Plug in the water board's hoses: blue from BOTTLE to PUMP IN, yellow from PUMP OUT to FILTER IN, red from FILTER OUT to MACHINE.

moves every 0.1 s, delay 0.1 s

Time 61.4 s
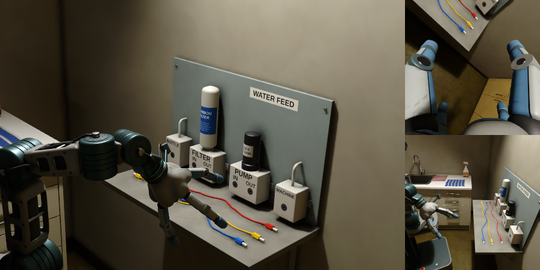C520 R502655537556574538562493422160t500407658i593500658m500593658r407500658e404622522

hold
R500497500
R500491500e500491500
R500483500e499482500
R500476500e501478500
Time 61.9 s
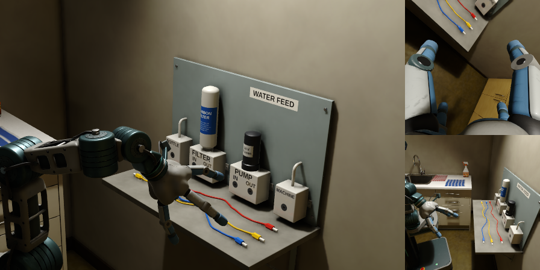C520 R502651537556574538562493422160t500407658i593500658m500593658r407500658e404619522

R500474500e503479499
R500476500e502479499
R500479501e500479500
R500480500e499479500
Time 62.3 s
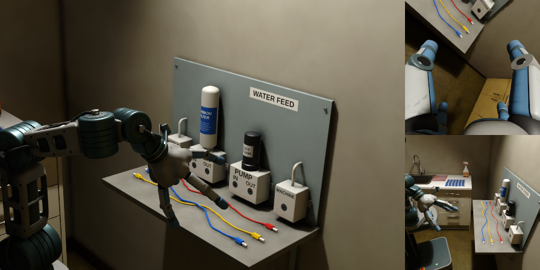C520 R502642537556574538562493422160t500407658i593500658m500593658r407500658e405612521

R500480500e499479500
R500483500e497479501
R500491500e497485502
hold
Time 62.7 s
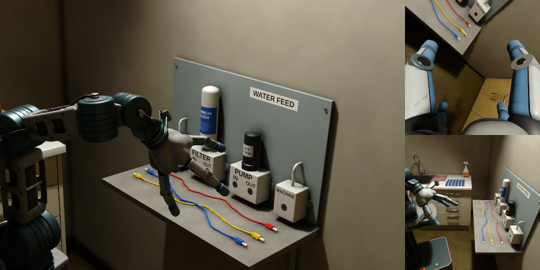C520 R502634537556574538562493422160t500407658i593500658m500593658r407500658e404603522

R500500500
hold
hold
hold
B506500499
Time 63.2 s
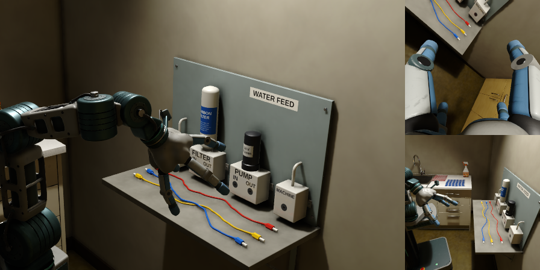C520 R502634537556574538562493422160t500407658i593500658m500593658r407500658e404601522

B520500497
B535500494
B544500492
B545500492
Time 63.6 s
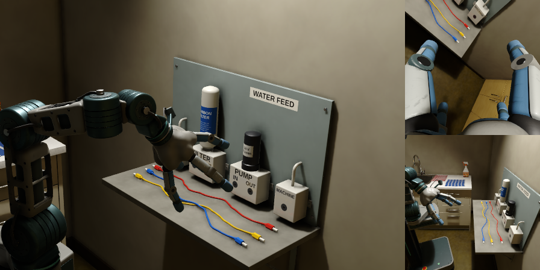C520 R506634546557574537561493421160t500407658i593500658m500593658r407500658e410601534

B537500493
B523500496
hold
hold
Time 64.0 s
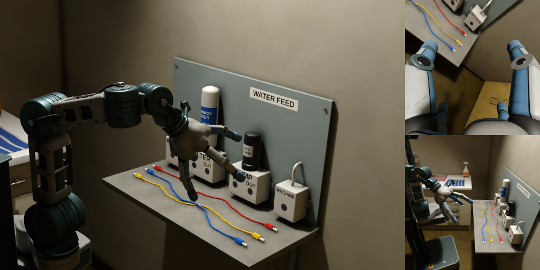C520 R513634556557574536560493420160t500407658i593500658m500593658r407500658e414601543

hold
hold
R507502509500498501500t500503500i497500500m500497500r503500500 B500500500
R514505518501496502500t500512500i488500500m500488500r512500500
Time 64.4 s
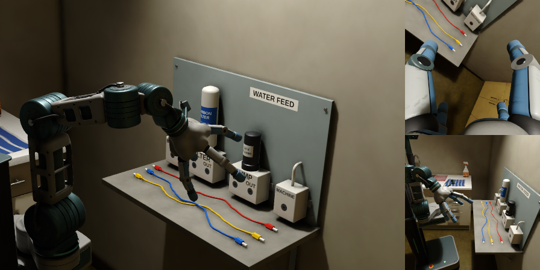C520 R512634556557574536560493420160t500407658i593500658m500593658r407500658e414601543

R523509531502494504500
R527511541502492505500t500511499i489500499m500489499r511500499
R528514551502490505500t500511499i490500499m500490499r510500499
R526516558502489505500t500512500i489500500m500489500r511500500
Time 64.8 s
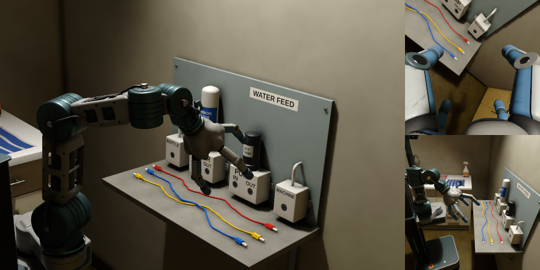C520 R521637568550576542567498426143t500419658i581500658m500581658r419500658e426602543

R521516561502489506500t500513500i488500500m500488500r512500500
R517516561502489506500t500513500i488500500m500488500r512500500
R511517560502490505500t500512500i488500500m500488500r512500500
R506517560502490505500t500512500i488500500m500488500r512500500
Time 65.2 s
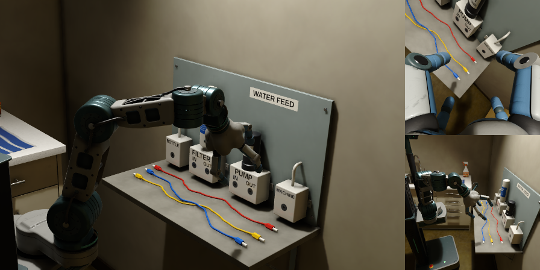C520 R530644594535579551578506438113t500435657i568500657m500568657r432500657e445604550

R500517561502490505500t500512500i488500500m500488500r512500500e528508521
R496518562501490506500t500512500i488500500m500488500r512500500e526509523
R490519562501490506500t500512500i488500500m500488500r512500500
R486519562501490505500t500512500i488500500m500488500r512500500
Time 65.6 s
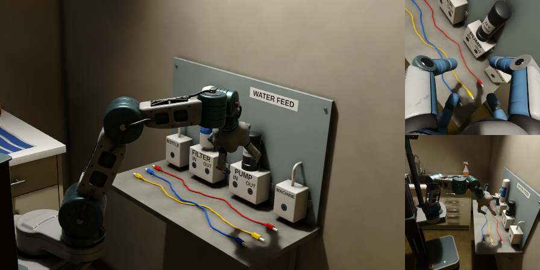C520 R529653624518580557586515452081t500452657i552500658m500552658r448500658e460608563

R482519558501491505500t500512500i488500500m500488500r512500500
R479518555501491505500t500512500i488500500m500488500r512500500
R474519552501491505500t500505500i488500500m500488500r512500500
R468520550501491505500t500505500i489500500m500489500r511500500
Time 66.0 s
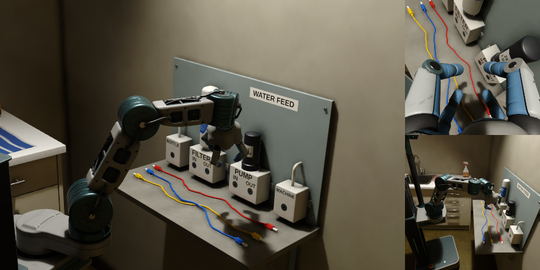C520 R520662649503580560591523465052t500467657i538500658m500538658r462500658e464610575

R461520547500491506500t500503500i494500500m500495500r505500500e501505523
R457521547500490506500t500503499i495500498m500495498r505500498e500505523
R455521545500490505500t500512495i483500493m500483493r517500493e499504524
R455521544500491505500t500504499i493500498m500493498r507500498
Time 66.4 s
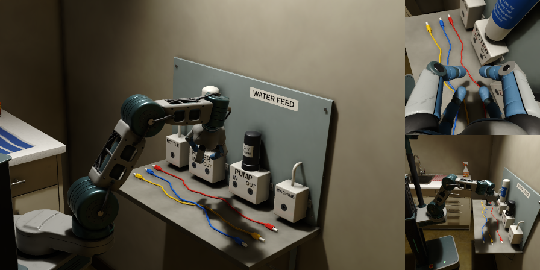C520 R505670667489580559592530476041t500470657i530500657m500531657r469500657e465612583

R455522543500491506500t500507497i487500495m500488495r512500495
R456522543500491506500t500494503i508500504m500508504r492500504
R456522543500491505500
R457522541500491505500i510500504
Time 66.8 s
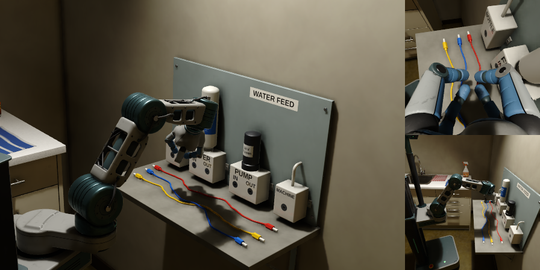C520 R485679685475579556592538488023t500477655i519500654m500520653r480500653e464614596

R465520537499493505500
R474516531499494504500t500499500e503515529
R480512523500495503500
R484509515500497502500
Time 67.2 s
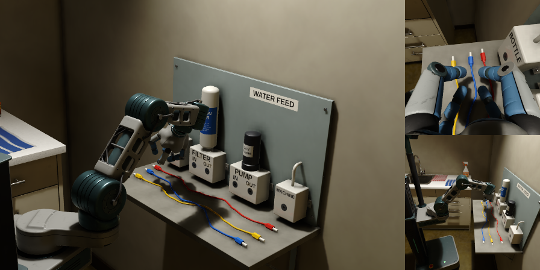C520 R470688701463577551590544498038t500471657i528500657m500529658r472500658e465619610

R491505508500499501500
hold
hold
hold
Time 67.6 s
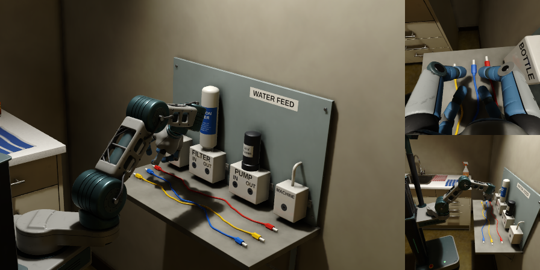C520 R465690705460577550589546501038t500471657i529500657m500529658r471500658e465621615

R494509509500499500500
R489519517
R487527521500499500500
R488528518
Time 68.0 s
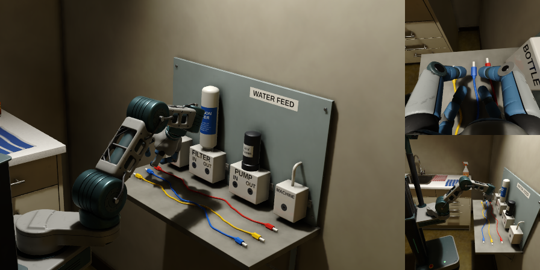C520 R462696710459577550589546502038t500471657i529500657m500529658r471500658e464624620

R492524511
R496518506501500499500
R499510501
R500503500500500500500
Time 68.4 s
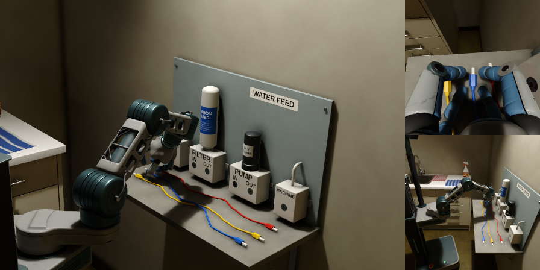C520 R459705714460577550589545503038t500471657i529500657m500529658r471500658e464627624

hold
hold
R501500500
R501501500
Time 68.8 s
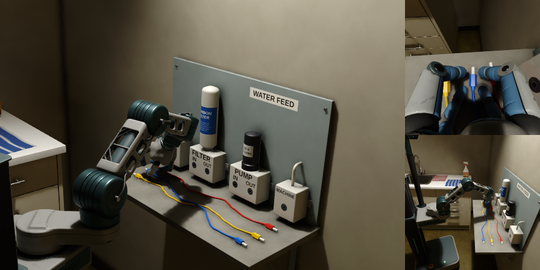C520 R459705714459577550589545503038t500471657i529500657m500529658r471500658e464627624

R500503500
R500503500
R500503499
R500504500
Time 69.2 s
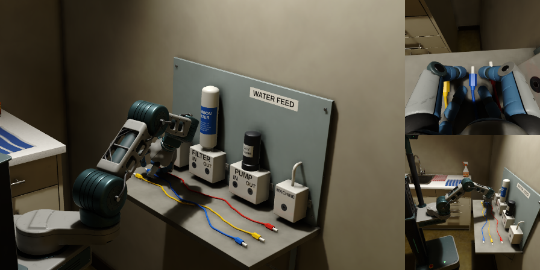C520 R459706714459577550589545503038t500471657i529500657m500529658r471500658e464628624

R500504500
R500500500
Rm500502500r498500500
hold
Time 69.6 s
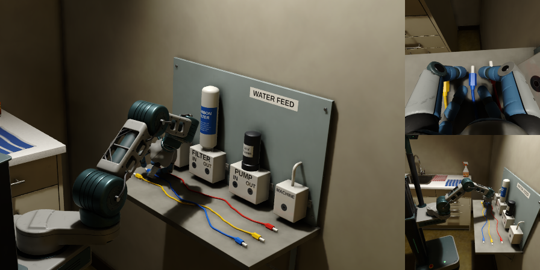C520 R459707714460577550589545503038t500471657i529500657m500528657r472500657e464628624

Rr498500500
hold
Rm500502501r498500501
hold
R500502500
R500504500
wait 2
Rt500501500i499500500m500501501r499500501
R500504500t500511500i489500500m500490501r510500501
R500504499t500510496i484500493m500486494r514500494
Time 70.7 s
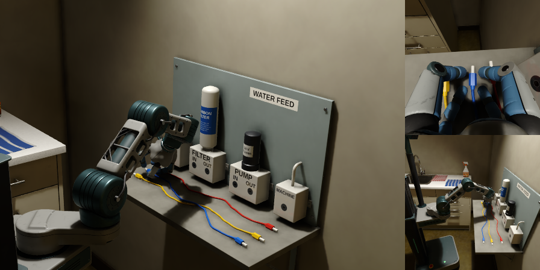C520 R459707714460577550589545503036t500472657i528500657m500527657r473500657e464628624

R501503499t500524487i463500478m500465479r535500479
R501501499t500534475i451500457m500452457r548500457
R501501499t500531477i459500460m500456458r543500458
R501502499t500526481i466500467r542500459
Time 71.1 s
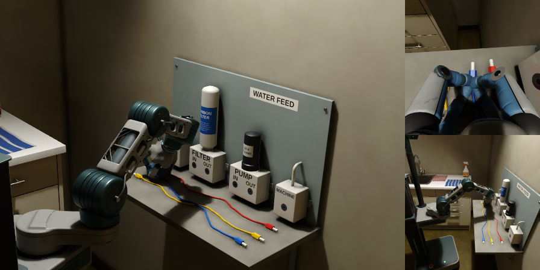C520 R460708714459577550589545503003t500490650i505500647m500512652r488500652e465628624

R501501499m500458459
R501501499i467500468m500458458r542500458
hold
Rt500525481i467500468m500458458r542500458
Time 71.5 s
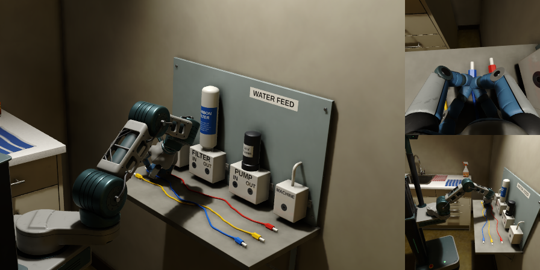C520 R460708713459577550589545503003t500490650i504500647m500512652r488500653e465628624

Ri468500469m500459459r541500459
Rt500524482i468500470m500459460r541500460
Rm500460461
R500495499500502500500t500521486i472500476m500463467r537500467
R499485499500506500500t500524482i468500470m500460461r540500460
R499471499500511500500t500525481i467500468m500458458r542500458
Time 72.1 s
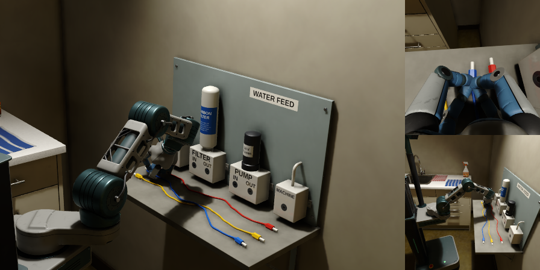C520 R460707713461577551589546500003t500489651i504500648m500512653r489500653e464626622

R499455499500516500500t500526480i466500467m500458457r542500457
R499445499500520500500
R498441499500523500500
R497445499499524500500m500458457
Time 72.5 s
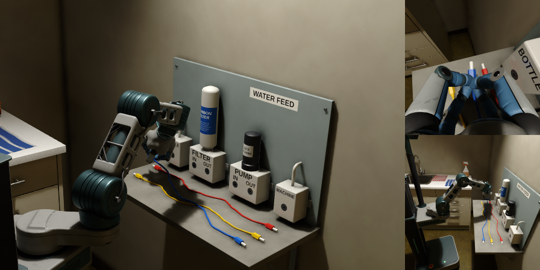C520 R460690713472576558587546482003t500490651i504500647m500511653r489500653e457616614

R496454499499525499500
R496466498498526499500
R495480496497526500500
R495491496497526500500
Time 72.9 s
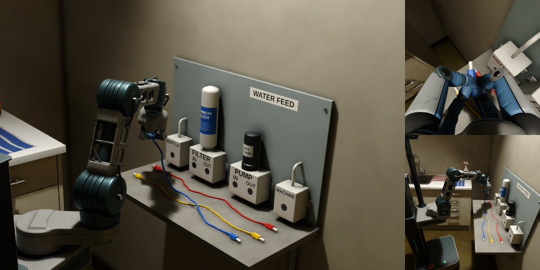C520 R459669712498578563572545447002t500490651i504500647m500511652r489500653e442605602

R494498495496527500500
R494500495496527500500
R494500496496527500500
R495503497496526500500e488504518
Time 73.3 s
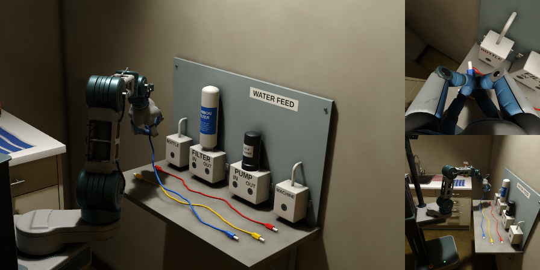C520 R458668710521581556545543422002t500490651i504500647m500511652r489500653e435603604

R496510499497524501500
R500522501498521501500
R503538507498516500500
R507548511498512500500
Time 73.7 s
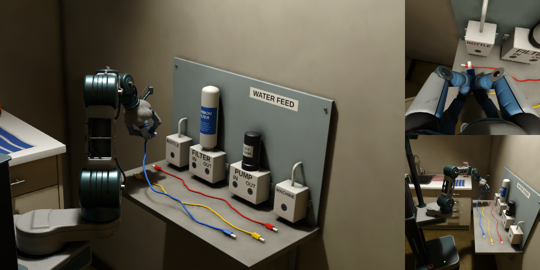C520 R457672709534583545519541411002t500490651i504500647m500511652r489500653e432605611

R511548513499508500500
R513540514500504500500
R513527513
R510514511500500500500
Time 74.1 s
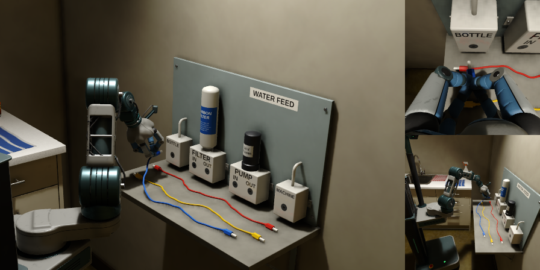C520 R462693715540583538506539408002t500489651i503500647m500511652r489500653e432612626

R506505506
hold
hold
hold
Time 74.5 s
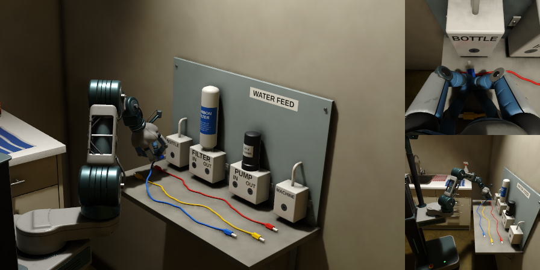C520 R464695717540583538506539408002t500489651i503500647m500511652r489500653e432613628

hold
R502500502500504501500
R505500504499509501500
R507500506498510502500
